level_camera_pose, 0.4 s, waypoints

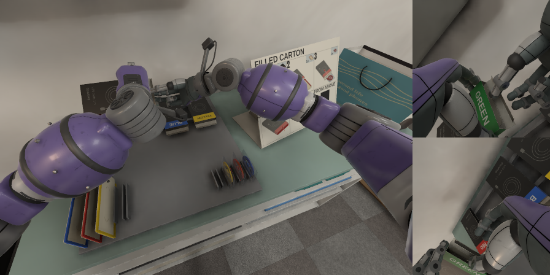R -149 283 412, -98 3 -19, -9 79 61, 35, tips 15 22 124, 24 71 126, 6 72 126, -10 40 66. L -186 267 390, -37 76 54, 16 62 -77, 80, tips 14 1 124, 24 -95 126, 6 -95 125, -10 -44 56. Base. Head -19 49. Camera 488, 0 76 65, 100 0 0
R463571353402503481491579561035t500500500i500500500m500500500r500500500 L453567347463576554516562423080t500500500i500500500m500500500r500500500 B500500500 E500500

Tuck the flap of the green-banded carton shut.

R465569352402503481491579561034r500500499 L453567347463576554516562423065t502469499i499517501m500513499
